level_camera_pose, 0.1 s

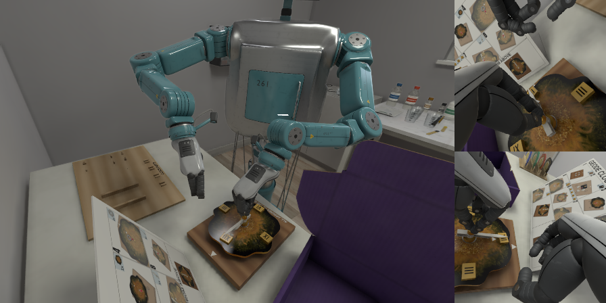R -48 356 413, 17 98 3, 17 0 -98, 11, tips 17 29 106, 17 65 108, 6 44 74. L 63 403 393, -1 100 -1, 71 1 71, 0, tips 12 -41 124, 20 -48 125, 7 -45 63. Base. Camera 1288, 2 50 87, 100 -5 0
R488589353517598503517500402011t500500500i500500500m500500500 L516601348499600499571501571000t500500500i500500500m500500500 B500500500

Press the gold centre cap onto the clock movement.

Ri500500499m500500499 L516602348500600500571500571000t503504500i497491500m500502508
